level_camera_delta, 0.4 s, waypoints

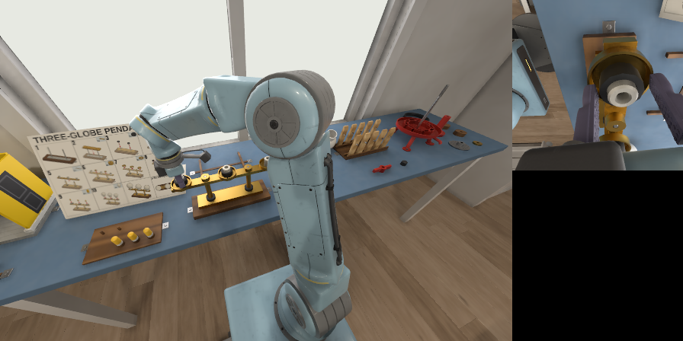R -231 396 360, 0 100 0, -48 0 88, 48. Base. Camera 1429, 0 69 72, 100 0 0

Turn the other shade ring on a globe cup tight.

R500500504500484500470 B500501500
